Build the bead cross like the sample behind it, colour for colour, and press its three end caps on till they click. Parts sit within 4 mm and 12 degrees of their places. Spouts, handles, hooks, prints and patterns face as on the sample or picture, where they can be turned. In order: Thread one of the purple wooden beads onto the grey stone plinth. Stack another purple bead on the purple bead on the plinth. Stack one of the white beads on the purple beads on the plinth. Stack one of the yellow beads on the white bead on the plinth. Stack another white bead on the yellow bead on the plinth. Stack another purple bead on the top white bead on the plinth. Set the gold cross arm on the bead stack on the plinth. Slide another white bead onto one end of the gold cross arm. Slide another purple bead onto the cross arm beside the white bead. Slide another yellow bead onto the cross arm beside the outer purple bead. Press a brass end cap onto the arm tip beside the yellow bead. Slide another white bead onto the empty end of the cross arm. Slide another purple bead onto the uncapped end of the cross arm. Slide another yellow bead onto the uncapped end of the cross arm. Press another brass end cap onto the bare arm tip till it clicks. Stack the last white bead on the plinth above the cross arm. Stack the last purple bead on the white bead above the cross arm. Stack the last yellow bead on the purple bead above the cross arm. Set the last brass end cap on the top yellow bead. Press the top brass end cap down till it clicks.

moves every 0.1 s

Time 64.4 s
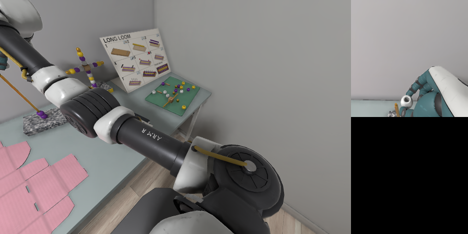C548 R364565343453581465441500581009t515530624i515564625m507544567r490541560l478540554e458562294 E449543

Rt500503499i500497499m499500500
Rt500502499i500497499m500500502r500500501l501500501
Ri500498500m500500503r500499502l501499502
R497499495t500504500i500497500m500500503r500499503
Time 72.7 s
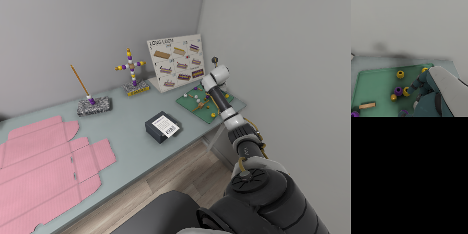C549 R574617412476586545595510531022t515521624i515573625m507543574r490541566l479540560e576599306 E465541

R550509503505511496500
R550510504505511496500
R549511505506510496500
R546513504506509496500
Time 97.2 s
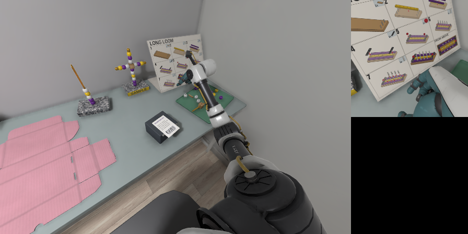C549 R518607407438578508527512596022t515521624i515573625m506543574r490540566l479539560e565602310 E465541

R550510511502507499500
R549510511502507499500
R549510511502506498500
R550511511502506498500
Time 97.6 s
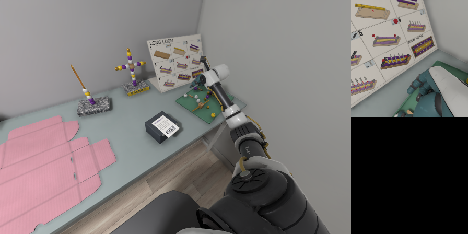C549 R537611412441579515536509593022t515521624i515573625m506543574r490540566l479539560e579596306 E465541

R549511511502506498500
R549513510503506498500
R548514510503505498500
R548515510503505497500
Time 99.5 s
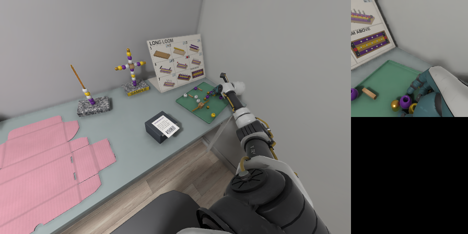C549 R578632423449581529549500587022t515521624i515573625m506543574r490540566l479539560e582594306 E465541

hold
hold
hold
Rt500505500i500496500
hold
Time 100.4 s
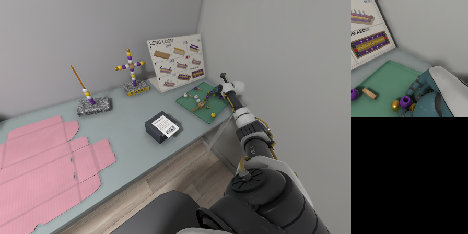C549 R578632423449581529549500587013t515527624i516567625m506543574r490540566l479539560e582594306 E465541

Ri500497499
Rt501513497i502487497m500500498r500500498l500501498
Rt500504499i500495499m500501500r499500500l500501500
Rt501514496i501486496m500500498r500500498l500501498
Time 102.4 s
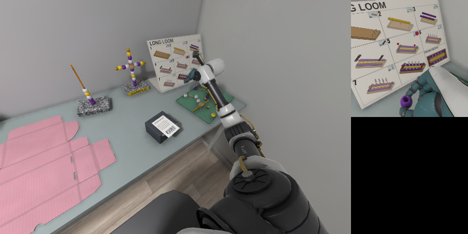C549 R523601408443581514523500597009t516530624i516564625m506544564r490542557l478541552e573599308 E465541

R449481485500493500500t500508498i501491498m500501498r500501498l500501498
R448481485500492500500i501492498
R449482486500492500500t500507498
R449483486500493500500t501506499i501493498l501500500
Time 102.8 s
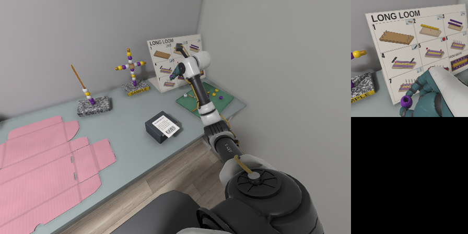C549 R501594402442581507512500599010t515529624i515564625m506545563r490543556l478542551e553604313 E465541

R449483486500493500500t501505499i501495498m500499501r500499501l501499501
R448483485500493500500t501504499i501495499m500499502r500499502l501499502
R449483485500493500500i501496499m500499503r500499503
R449484485500493500500t501507498i501493498
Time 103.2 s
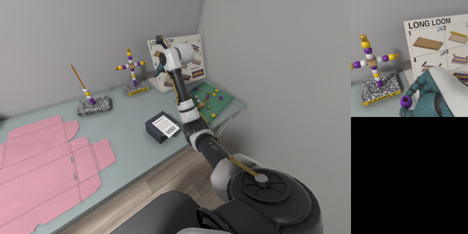C549 R479588396441581501502500600010t515529624i516564625m506544565r490542558l479541553e530603314 E465541

R448484486500493500500t501508498i501491498m500501500r500501500
R448484486500493500500m500501498r500501498l500501499
R449483485500493500500t501510498i501490497
R449483485501493501500
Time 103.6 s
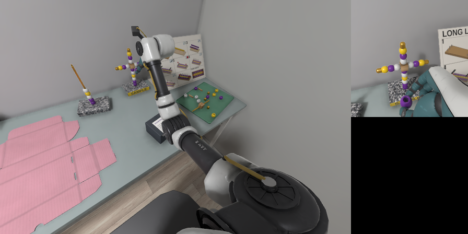C549 R456581390442581495491500600010t515529624i516563625m507545564r490543557l478542552e509597312 E465541

R449484485501493501500t501508499i501492498m500500499l500500499
R449485486500493500500t501506499i501494499
R449484486500493500500t501505499i501496499m500500501l500499501
R449483485500493500500t500503499i500496499m500499503r500499502
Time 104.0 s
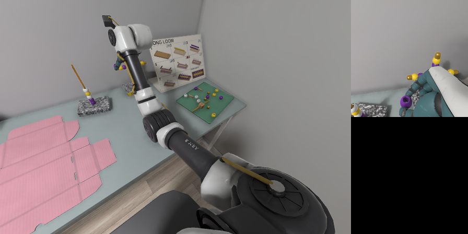C549 R434575384442581488480500598010t515529624i516564625m507545564r490543557l478541552e494588308 E465541

R449484485501493500500i500497499m500499504r500499503l501499503
R449483485501493500500t500502499i500498499m500499504r500499504l501499503
R450484486500493500500m500500504r500499503l501499503
R452484486500494501500r500499503
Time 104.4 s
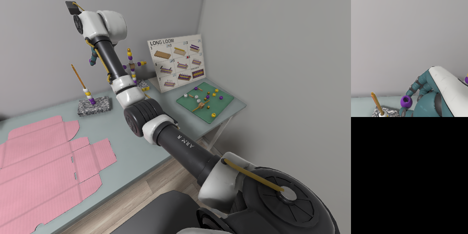C549 R415570379444581483471500596010t515529624i515564625m507544568r490541561l479540555e483574305 E465541

R460486488500495501500t501506499i501494499
R470489490501496500500t501510498i501489498m500500499r500500499l500500499
R483492494501498500500t502515496i502484495m500500497r500500497l500501498
R493496497t502513497i502486496
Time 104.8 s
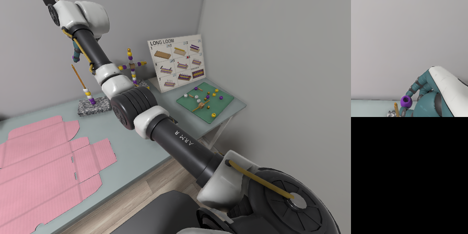C548 R401565375445581480465500594009t515530624i515563625m507544567r490541560l479540554e479562303 E465541

R499498498500500501500t501510498i502490497m500500497r500500497l500501498
Rt501507498i501493498m500500497l500501498
Rt500505499i500495499m500501498r499501498
R496499497t500504499i500497499m500500501r499501500l501500500
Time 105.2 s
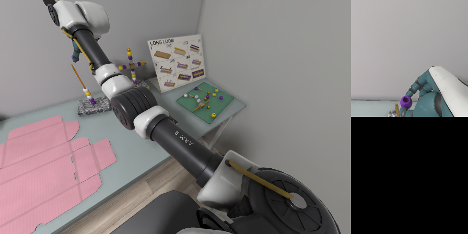C549 R401565375445581480465500594010t515529624i515563625m507544564r490541558l478541552e478562302 E465541

R488502494t500503499m500500503r500500502l501499502
R485504492t500502500i500498500m500499504r500500503l501499503
R488507493m500500504r500499504l500499503
R494509496l500499503
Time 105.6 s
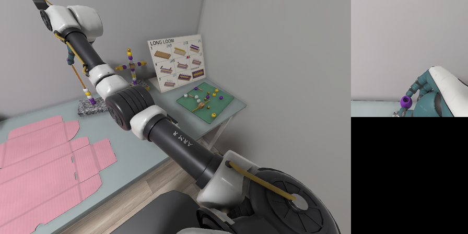C548 R395568373445581480465500594010t515528625i515564626m507544569r490541561l479540555e477560301 E465541

R498511497m499500503
R500515498r500500501
R500522498i500498499r500500501
R500531498t500502499m500500501r500500502l501500501
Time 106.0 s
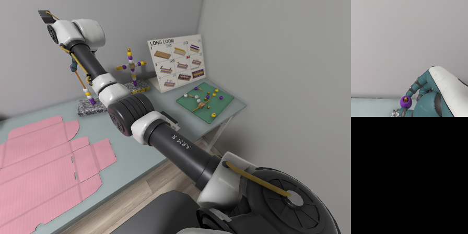C548 R395575373445581480465500594010t515528625i515564626m506543571r490541563l478539557e477566300 E465541

R500538498m500500501
R500538498m500500501
R500538498t500501500m500500501l500500501
R500531498t500503500
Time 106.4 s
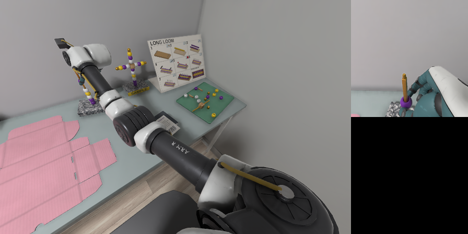C549 R395592373445581480465500594010t515528624i515564625m506543572r490541564l479539558e478576298 E465541

R500522498t500504499i500496499r500500499l500500499
R500512498m500500499
Rt500503499i500497499
Rt500502500
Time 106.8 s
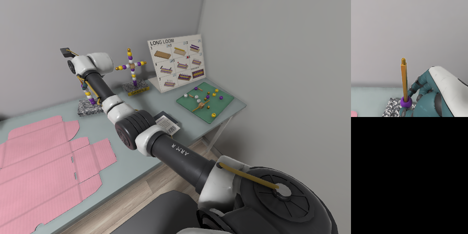C548 R395599373445581480465500594010t515529624i515564625m506543571r490541563l479539557e478580297 E465541

Rt500503500
Rt501505499i501495499m500500499r500500499
Rm500500498r500501498l500501498
Rt501504499i501496499
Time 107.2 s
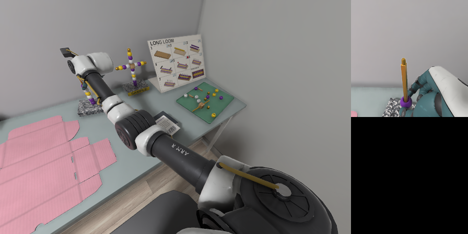C548 R395599373445581480465500594009t515529624i515564625m506543570r490541562l478540556e478580297 E465541

R501498499t500503499i500497499
Rt500502500l501500501
R501499498m500500501r500499501
Rt500505499i500496499
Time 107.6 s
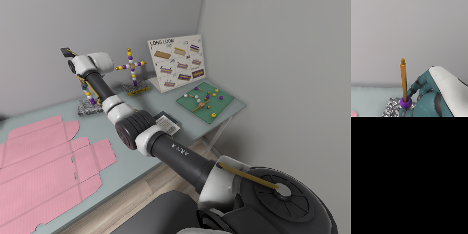C548 R395599373445581480465500594010t515528625i515564625m506543570r490541562l479540556e478580297 E465541

Rm500500499r500500499l500500499
Rt500503499i501497499m500500499r500500499l500500499
Rt500501500i500499500
Rt500498500i500501500m500500501r500500501l500500501
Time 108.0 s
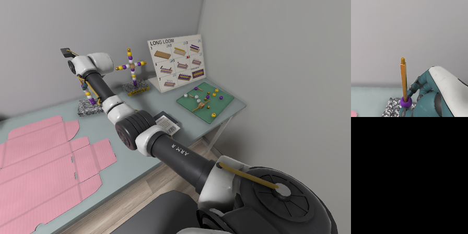C548 R395600373445581480465500594010t515529625i515565625m506543569r490541561l479540555e478580297 E465541

Rt500496500i500503500
Rt500494500i500505500
Rt500492500i500509500m500500502r500500502l500500501
Ri500507500m500500502l500500502
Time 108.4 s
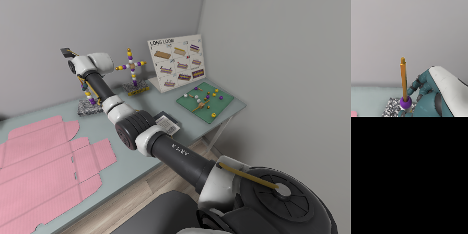C548 R395600373445581480465500594021t515522625i515571625m507543571r490541563l478540557e478580297 E465541

Rm500500502r500500502
Rt500499500m500500502r500500502
Rm500500502
R502497499l501499501
R510494502
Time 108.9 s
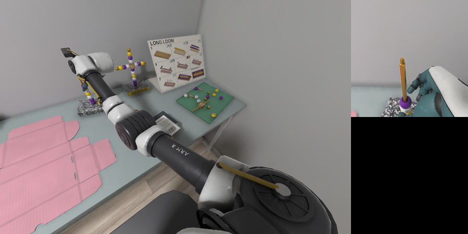C548 R396599373445581480465500594024t515520624i515574625m507543574r490541565l479540559e478580297 E465541

R521492505
R533493508500499499500r500500501
R543494508500498499500
R549497507501497499500
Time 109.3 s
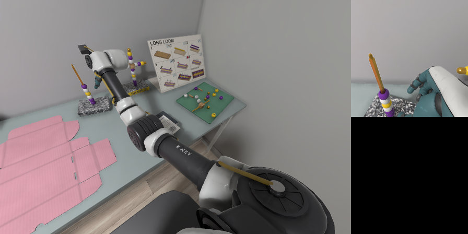C548 R411597377446581479463500593024t515520624i515574625m507543574r490541566l479539559e484587300 E465541

R552501505501496499500
R552502504501496499500
R553503504500496498500
R554503504500496498500
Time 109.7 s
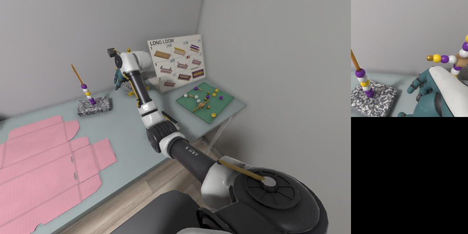C549 R431599379448582478459499591024t515520624i515574625m507543574r490541566l479539559e497598304 E465541

R554503504501496498500
R553504503501496499500
R552504503500495499500
R553504503500496498500
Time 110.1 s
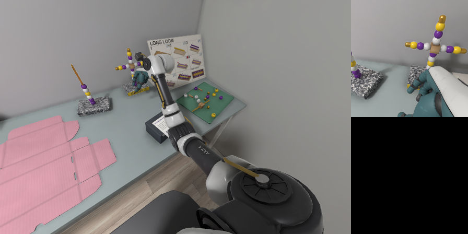C549 R455601381451584475454499589024t515520624i515574625m507543574r490541566l479539559e516605309 E465541

R553504502501496498500
R553506502501496499500
R553506502501496499500
R554506502501496498500
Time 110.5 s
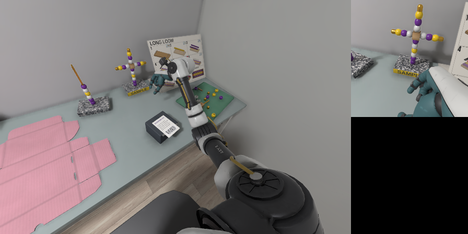C549 R481605383455585474448499585024t515520624i515574625m507543574r490541566l479539559e540607312 E465541

R553506502500496499500
R553507502500496499500
R553508502501497499500
R553509502501496498500
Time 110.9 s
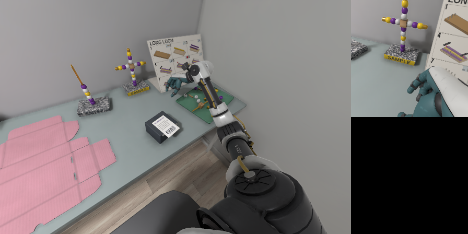C549 R501608384458586473444499583024t515520624i515574625m507543574r490541566l479539559e566601310 E465541

R552509502501496498500
R552510502501496499500
R552511501501496499500
R552512501501497499500
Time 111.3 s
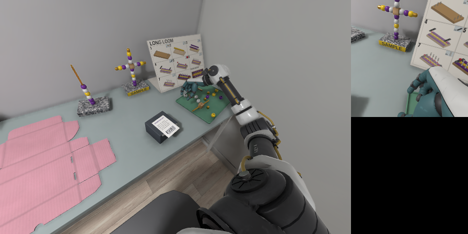C549 R527614385462588471438499579024t515520624i515574625m507543574r490541566l479539559e585590306 E465541

R551513502501497498500
R550515502500496498500
R547517501500496499500
R538520500501497499500
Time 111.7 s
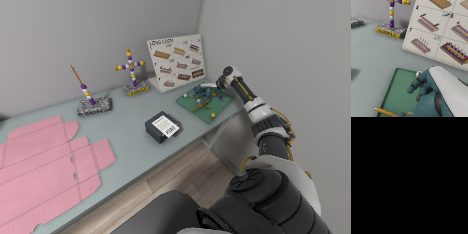C549 R546621387464588470435500576024t515520624i515574625m507543574r490541566l479539559e591583304 E465541

R527522499
R513521498500499499500
R503517498
R499509498
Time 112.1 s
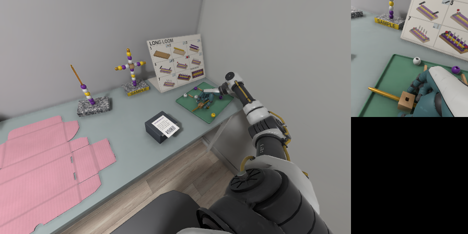C549 R553631387466589470434500575024t515520624i515574625m507543574r490541566l479539559e590585304 E465541

R499503498
hold
hold
Rt500505500i500496500
hold
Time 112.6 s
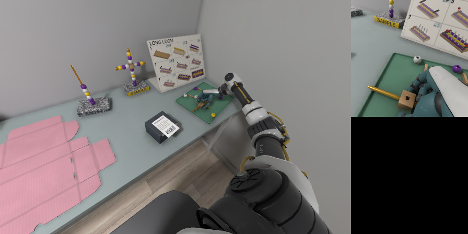C549 R553632387466589470434500575023t515520625i515573625m507543574r490541566l479539559e589586305 E465541

Rt500505500i500496500
Rt500505500i500496500
Rt500504500i500496500
Ri500496500
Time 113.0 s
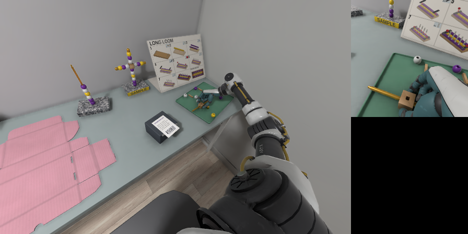C549 R553632387466589470434500575013t515527625i516568625m507543574r490541566l479539559e589586305 E465541

Rt500506499i500495499
Rt501518495i502483495m500500498r500500497l500500498
R500496498t503528489i504474490m500500497
R500487498t503525491i504476491m500500497l501500497
R498476499t502523492i503477492m500500497r500500497
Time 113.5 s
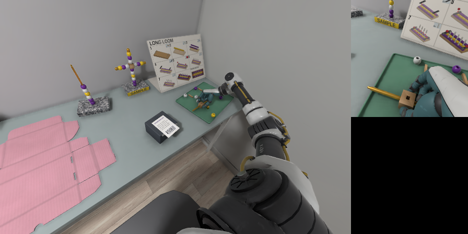C549 R553630387466589470433500575009t515530624i516566625m507543571r490540564l479539557e590585304 E465541

R487468501500501500500t502520494i502478493m500500497l501501497
R475465505500502500500t502518494i502480494m500500497r500500497
R464466509499503500500t502516495i503483495m500500497r500500497l500500498
R457472510499504499500t502513496i502487496m500500497l500500498
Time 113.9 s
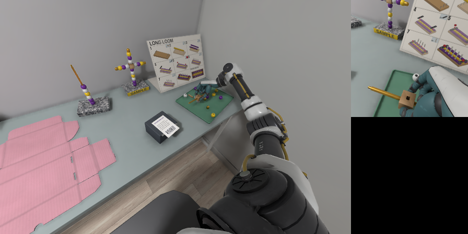C549 R544617390465589470436501576010t515530624i515566625m507543568r491540560l479540554e586585308 E465541

R453477511499504499500t501510497i501489497m500500497r499500497l500500498
R452479511499504500500t501508498i501491498m500500497l500501498
R452481512499504500500r500501498
R452483512499504499500t501509498m500501498l500501499
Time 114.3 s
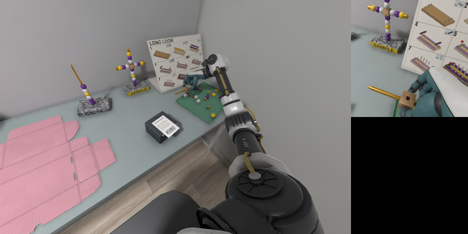C549 R523608395464589470440503580011t515529624i515567625m507544564r490540558l479541552e568591316 E465541

R454484511499503499500
R458485510499503500500m500501499r499501499l500501499
R467487507500503500500
R477490504
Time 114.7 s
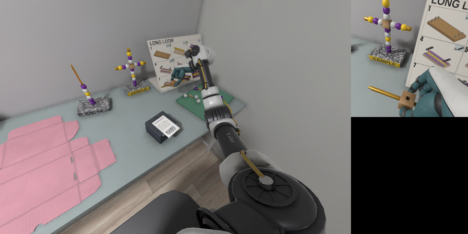C549 R506603400463588470444505583012t515529624i515567625m507545563r490542556l478542551e548590321 E465541

R490494501500501500500t501508498i501492498r500502499
hold
hold
R500498499 B500504505
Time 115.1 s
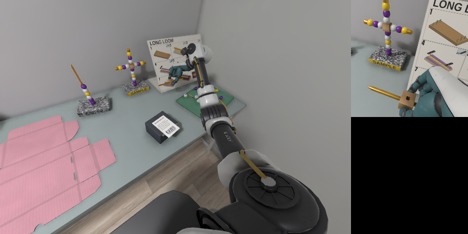C549 R503602401463588470445505583012t515529624i515567625m507545563r490543556l478542551e545589322 E465541

B501515518
Rt501509498i502491498 B503529536
B504542551
B504549559
